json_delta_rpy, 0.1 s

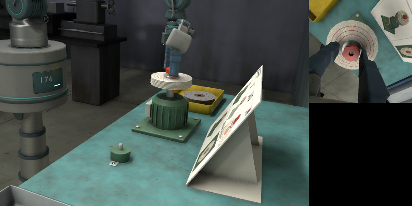R 701 143 219, 2 0 -100, 78 -62 1, 55. Camera 1328 -778 489, -57 75 -33, 78 62 5

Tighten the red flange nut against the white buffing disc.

{"arm": {"position": {"x": 2.5, "y": 4.7, "z": 0.2}, "rotation": {"roll": -0.1, "pitch": 0.2, "yaw": 12.0}, "grip": 0.60}}
